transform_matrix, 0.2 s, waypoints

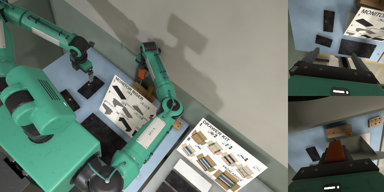R 699 50 302, -1 0 -100, -5 -100 0, 42. L 419 248 379, 0 0 -100, -1 -100 0, 110. Base. Camera 12 -323 1378, 45 21 -86, 63 -77 14
right matrix: 0.999 -0.050 -0.006 0.699 -0.050 -0.999 -0.002 0.050 -0.006 0.002 -1.000 0.302; gripper: 0.042
left matrix: 1.000 -0.009 0.001 0.419 -0.009 -1.000 -0.003 0.248 0.001 0.003 -1.000 0.379; gripper: 0.110
base: 0.000 0.000 0.000

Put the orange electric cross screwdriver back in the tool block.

right matrix: 0.998 -0.058 0.001 0.711 -0.058 -0.998 0.002 0.064 0.001 -0.002 -1.000 0.257; gripper: 0.032
